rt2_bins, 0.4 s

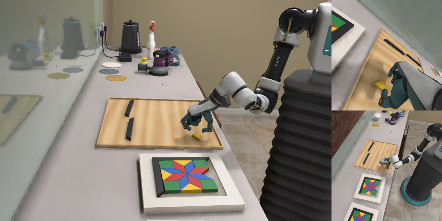R 426 -361 30, -5 -3 -100, 40 -91 1, 23, tips 17 21 107, 16 74 108, 7 43 74, -10 40 66, -21 39 60. Base. Camera 1392 95 548, -79 -48 -38, -54 84 6

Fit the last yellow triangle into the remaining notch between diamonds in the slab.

0 127 127 123 129 128 121 194 128 128 128 128 128 128 128 128 128 128 128 128 128 128 128 128 128 128
